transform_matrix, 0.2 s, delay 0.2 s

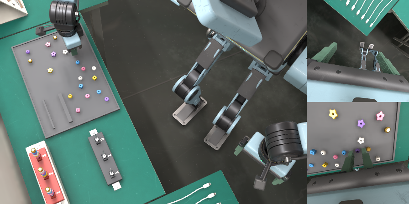R 420 -427 840, 1 0 -100, -42 -91 0, 22. L 426 284 1056, 0 0 -100, 0 -100 0, 110. Base. Camera 833 216 2099, -32 -22 -92, -64 76 4
right matrix: 0.908 -0.419 0.008 0.420 -0.419 -0.908 0.000 -0.427 0.008 -0.003 -1.000 0.840; gripper: 0.022
left matrix: 1.000 0.000 0.001 0.426 0.000 -1.000 0.000 0.284 0.001 0.000 -1.000 1.056; gripper: 0.110
base: 0.000 0.000 0.000

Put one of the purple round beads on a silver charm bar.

right matrix: 0.908 -0.419 0.009 0.419 -0.419 -0.908 -0.001 -0.425 0.009 -0.002 -1.000 0.828
